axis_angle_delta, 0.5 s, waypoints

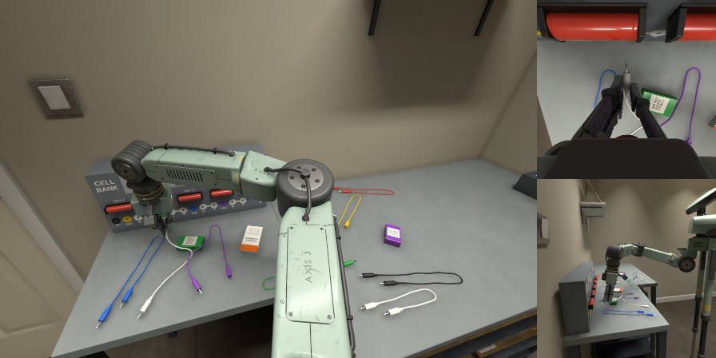R 622 439 57, 17 11 -98, 51 -86 0, 10. Base. Camera 242 24 519, 82 23 -53, 27 -96 0

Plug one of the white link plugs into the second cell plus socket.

position: 3.9 1.6 0.0; rotation: 0.34 -0.84 0.42 1.5; gripper: 0.0
base: 0.0 0.0 0.0
